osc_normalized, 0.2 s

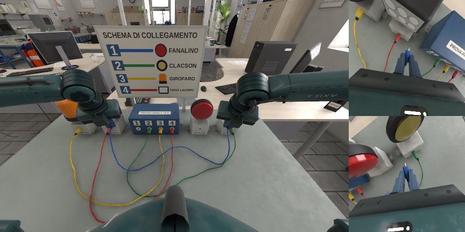R 442 -211 131, 37 -15 -92, -33 -94 2, 13. L 442 250 132, 35 12 -93, 33 -95 0, 13. Base. Head 0 40. Camera 114 0 450, 77 0 -64, 0 -100 0

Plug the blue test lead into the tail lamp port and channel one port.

[-0.005, 0.122, -0.140, 0.007, 0.000, 0.228, 0.99, -0.007, -0.098, -0.141, -0.003, -0.003, -0.216, 1.00, 0.000, 0.000, 0.000, 0.000, 0.000]
